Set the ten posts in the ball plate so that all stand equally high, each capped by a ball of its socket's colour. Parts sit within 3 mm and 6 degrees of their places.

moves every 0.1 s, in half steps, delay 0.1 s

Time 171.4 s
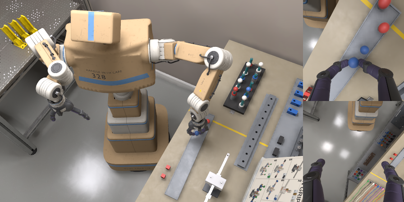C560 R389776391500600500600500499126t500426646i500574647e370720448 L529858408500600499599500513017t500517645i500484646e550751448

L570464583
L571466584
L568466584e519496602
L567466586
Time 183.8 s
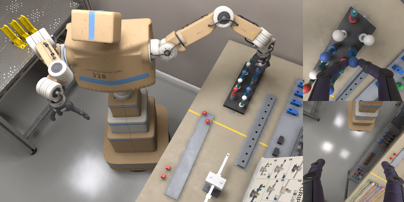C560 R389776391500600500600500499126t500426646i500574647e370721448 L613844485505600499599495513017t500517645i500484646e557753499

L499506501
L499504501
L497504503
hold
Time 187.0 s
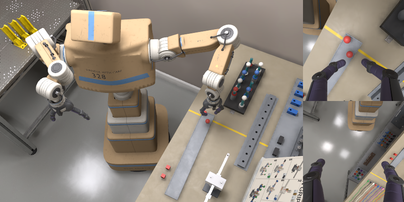C560 R389776391500600500600500499126t500426646i500574647e370720448 L545853427501600501599498513035t500526646i500474646e561759473

L492544497
L496522501
L497510500
hold
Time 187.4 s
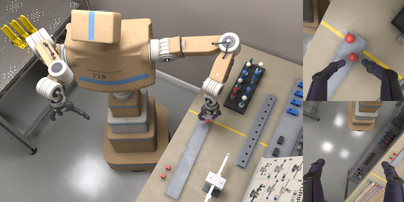C560 R389776391500600500600500499126t500426646i500574647e370720448 L543862425500600500599500513035t500526646i500474646e562765468

L499498501
hold
hold
L498512504
L498524504
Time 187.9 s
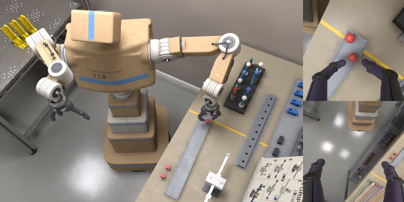C560 R389776391500600500600500499126t500426646i500574647e370720448 L543863425500600500599500513035t500526646i500474646e562765467

L498526504
L499520501t500496500i500504500
L499512501
L497506503t500496500i500504500
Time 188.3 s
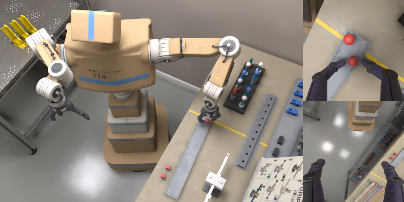C560 R389776391500600500600500499126t500426646i500574647e370720448 L543868425500600500599500513034t500525646i500475646e563768465

L497500503t500496500i500504500
Lt500496500i500504500
Lt500496500i500504500
L500494503t500496500i500504500
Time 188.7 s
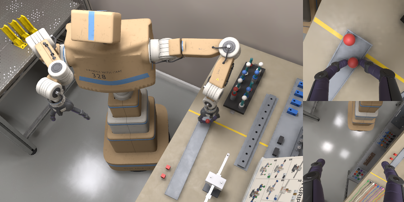C560 R389776391500600500600500499126t500426646i500574647e370720448 L543870425500600500599500513023t500520646i500480646e563768465

L500482503t500499500i500501500
L501466504t500492497i500513495
L509440513t500485493i500524489
L523420522t500480490i500531484e500466550
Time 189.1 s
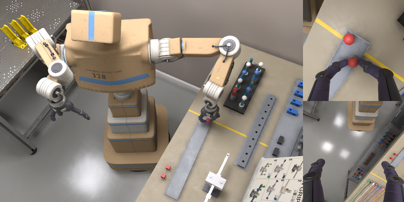C560 R389776391500600500600500499126t500426646i500574647e370720448 L544866425500600500599500513020t500518646i500481647e563767467

L545420540i500529486e491444561
L566434553t500480491i500529486
L577446562t500481492
L579454563i500530486
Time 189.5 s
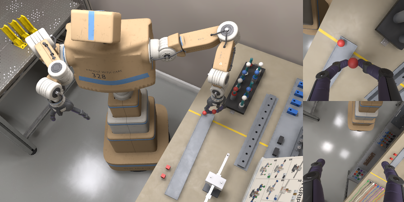C560 R389776391500600500600500499126t500426646i500574647e370720448 L555850434500600499599500513017t500516645i500483646e560753484

L581456563
L581458563
L580458562
L577458562
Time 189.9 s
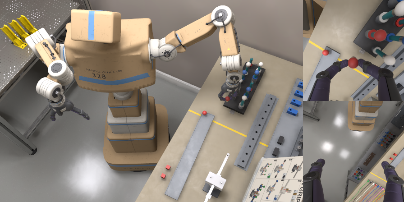C560 R389776391500600500600500499126t500426646i500574647e370720448 L570843445500600499599501513017t500517645i500483646e555747493

L579458563
L581456563
L579460561
L576466560
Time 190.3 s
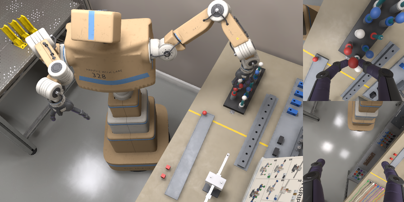C560 R389776391500600500600500499126t500426646i500574647e370720448 L590833460499600499599501513017t500517645i500483646e551741496

L568490555
L555516544
L537542531
L519554518
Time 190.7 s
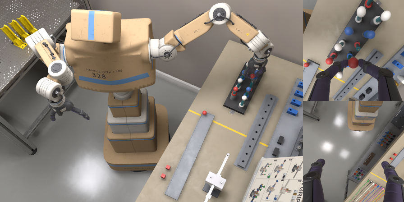C560 R389776391500600500600500499126t500426646i500574647e369720448 L604834470499600500599501513017t500517645i500483646e555745493

L507546507
L500524503
L496510501
L496504501
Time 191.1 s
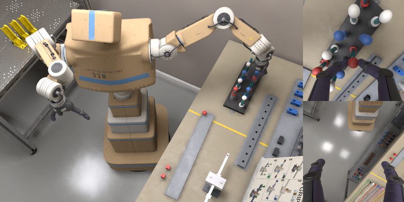C560 R389776391500600500600500499126t500426646i500574647e369720448 L606842472500600500599500513017t500517645i500483646e557749493

hold
hold
hold
L497500503
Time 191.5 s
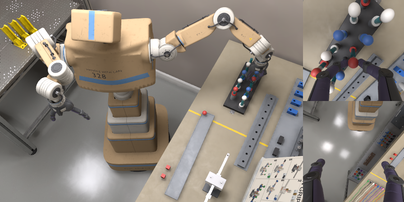C560 R389776391500600500600500499126t500426646i500574647e369720448 L606843472500600500599500513017t500517645i500483646e557750493

L497502503
L497504500
L499506501
L499506501
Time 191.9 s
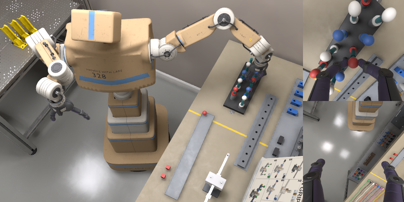C560 R389776391500600500600500499126t500426646i500574647e369720448 L606844471500600500599500513017t500517645i500483646e557750493

L497506503
L497506503
L497506503
hold
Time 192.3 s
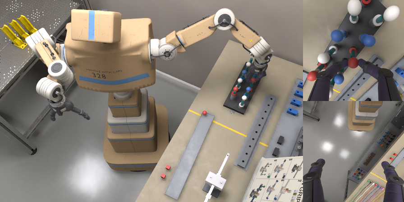C560 R389776391500600500600500499126t500426646i500574647e369720448 L606846472500600500599500513017t500517645i500483646e558752493

L497500500
hold
L497496503
hold
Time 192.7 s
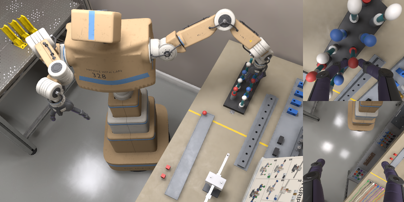C560 R389776391500600500600500499126t500426646i500574647e369720448 L606847471500600500599500513017t500517645i500483646e558752493

Lt500490496i500515494
L497498503t500499500i500501500
Lt500502500i500498500
L499496501t500504500i500496500
L499486501t500507500i500494500
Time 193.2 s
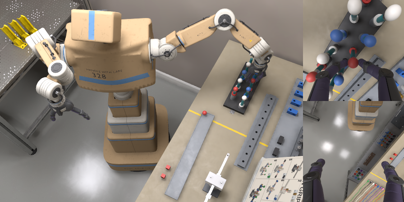C560 R389776391500600500600500499126t500426646i500574647e369720448 L606847472500600500599500513020t500518646i500481646e558752493

L497472503t500507500i500494500
L486458497
L466446488t500502500
L440454474
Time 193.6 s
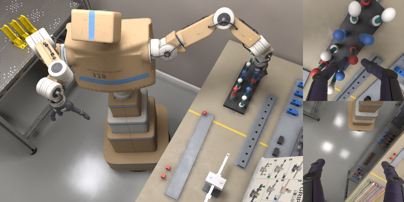C560 R389776391500600500600500499126t500426646i500574647e369720448 L605842471500600500599500513034t500526646i500475646e556749494

L416476461
L404496453
L400504452
L397508451
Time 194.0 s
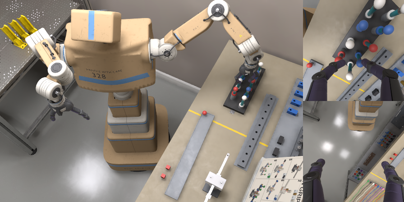C560 R389776391500600500600500499126t500426646i500574647e370720448 L589837463501600500599499513035t500526646i500474646e552743499

L394508451
L394508449
L395508450
L395512450
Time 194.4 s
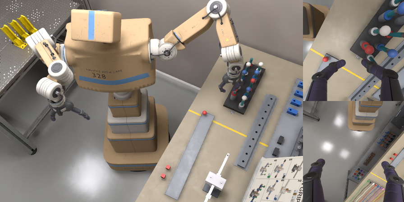C560 R389776391500600500600500499126t500426646i500574647e370720448 L565839451501600500599499513035t500526646i500474646e552744498

L397516451
L411534458
L427562467
L448578477
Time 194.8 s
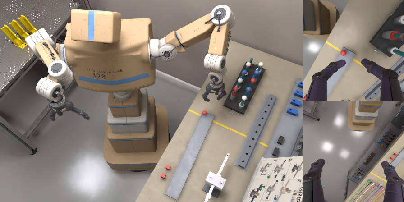C560 R389776391500600500600500499126t500426646i500574647e370720448 L548843442501600500599499513035t500526646i500474646e557748489

L472576488
L486560497
L493538501
L496518501
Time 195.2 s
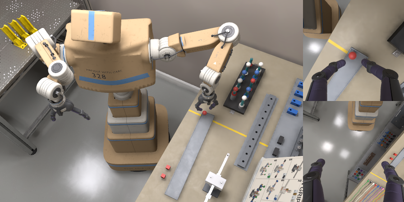C560 R389776391500600500600500499126t500426646i500574647e370720448 L541860438500600500599500513035t500526646i500474646e563762478

L499506501
L499502501
hold
hold
